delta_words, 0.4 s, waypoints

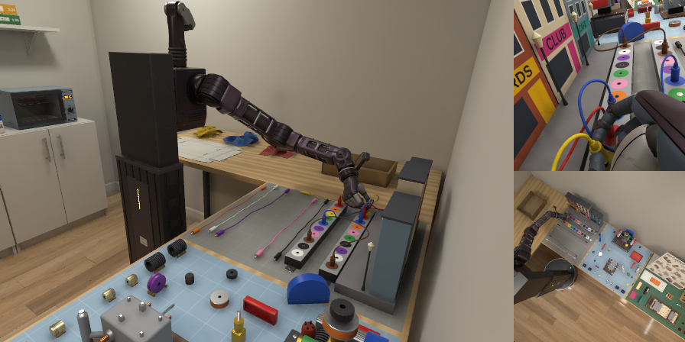R 371 443 890, 64 63 -44, -62 9 -78, 1, tips 13 29 90, 19 47 93, 6 38 52, -8 37 47, -19 35 42. Base. Camera 490, 1 35 94, 100 -3 0

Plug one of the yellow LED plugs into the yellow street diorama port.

R down 3 close 1t502509496i499491494m500500500r500500500l500500500
